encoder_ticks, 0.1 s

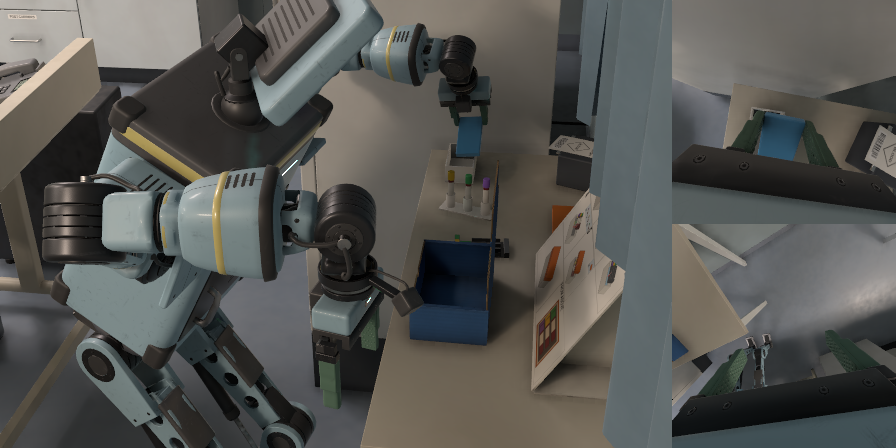R joints 3 130 31 92 126 -89 21, 479 -411 304, 0 0 -100, 0 -100 0, 110. L joints 126 110 -96 106 61 -89 97, 294 720 116, 3 46 -89, 98 16 11, 53. Torso joints 394. Base. Camera 873 -1289 1085, -36 78 -51, 92 40 -4
2086,3526,2400,3094,3478,1036,2284,110,3479,3295,956,3252,2740,1039,3148,53,394,0,0,2048

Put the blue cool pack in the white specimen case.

2085,3526,2399,3094,3478,1036,2284,110,3486,3321,941,3277,2732,1042,3152,49,394,0,0,2048
